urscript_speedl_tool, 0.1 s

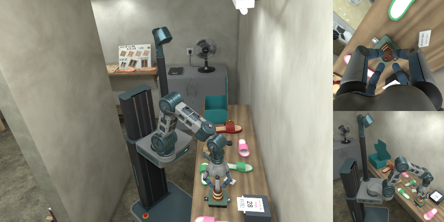R 152 978 907, 0 100 -1, 99 0 -17, 39, tips 0 -29 157, 28 0 157, 0 28 157, -28 0 157. Base. Camera 1073, -5 50 87, 99 11 0

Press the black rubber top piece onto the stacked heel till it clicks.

speedl(in_tool([0.102, 0.037, -0.091, -0.18, -0.06, -0.42]), a=5)
rq_move(190)
set_thumb([0.000, 0.000, 0.000])
set_index([0.000, 0.000, 0.000])
set_middle([0.000, 0.000, 0.000])
set_ring([0.000, 0.000, 0.000])
set_base([0.000, 0.000, 0.00])
